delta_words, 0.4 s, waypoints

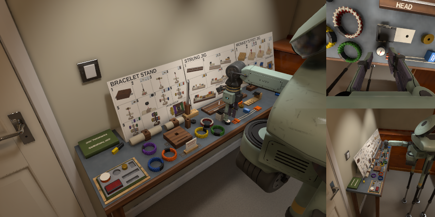R 302 600 838, 0 100 0, 74 0 67, 40. Base. Camera 1474, -3 54 84, 100 5 0

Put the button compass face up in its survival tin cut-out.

R left 2 down 21 away 2 tipaway 0
